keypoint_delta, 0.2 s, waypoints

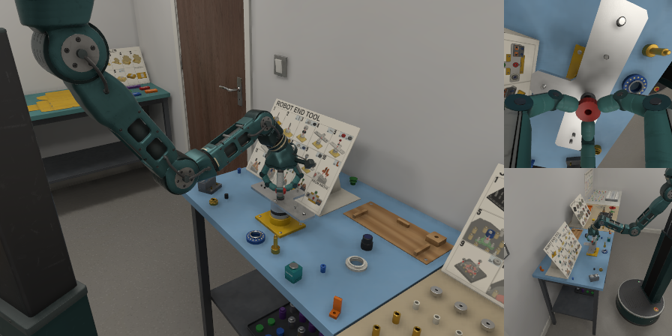R 75 572 1004, -1 100 0, -91 -1 -40, 27, tips 0 -22 136, 19 11 136, -18 10 136. Base. Camera 1529, -1 44 90, 100 2 0

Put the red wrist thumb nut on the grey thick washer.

R500504500486500494514500506t500504498i496494497m504495496 B500500500
